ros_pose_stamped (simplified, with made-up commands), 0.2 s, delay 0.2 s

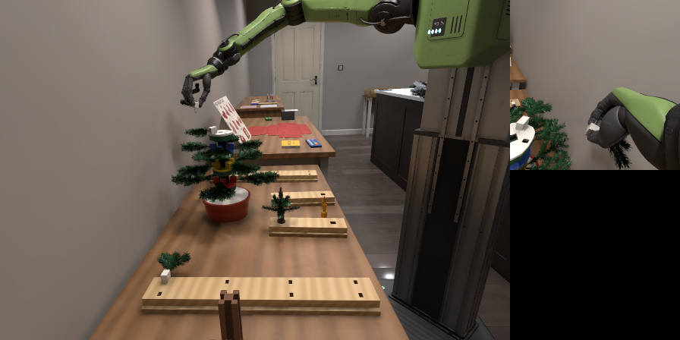R 535 -566 1086, 28 14 -95, 95 -15 25, 9, tips 15 36 124, 23 59 125, 6 59 125, -10 43 55. Base. Camera 926 342 1170, -53 -78 -32, -82 57 -5
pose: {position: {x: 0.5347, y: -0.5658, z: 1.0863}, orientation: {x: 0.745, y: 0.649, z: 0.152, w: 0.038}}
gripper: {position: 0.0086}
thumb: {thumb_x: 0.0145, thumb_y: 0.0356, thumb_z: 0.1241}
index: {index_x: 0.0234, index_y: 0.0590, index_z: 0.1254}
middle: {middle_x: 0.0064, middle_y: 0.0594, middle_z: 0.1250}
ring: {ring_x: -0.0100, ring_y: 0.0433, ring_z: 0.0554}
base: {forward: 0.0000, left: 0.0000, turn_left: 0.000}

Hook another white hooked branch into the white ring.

pose: {position: {x: 0.5345, y: -0.5652, z: 1.0794}, orientation: {x: 0.745, y: 0.649, z: 0.152, w: 0.038}}
gripper: {position: 0.0000}
thumb: {thumb_x: 0.0160, thumb_y: 0.0546, thumb_z: 0.1172}
index: {index_x: 0.0218, index_y: 0.0487, index_z: 0.1223}
middle: {middle_x: 0.0061, middle_y: 0.0502, middle_z: 0.1205}
ring: {ring_x: -0.0100, ring_y: 0.0433, ring_z: 0.0553}
base: {forward: 0.0000, left: 0.0000, turn_left: -0.001}
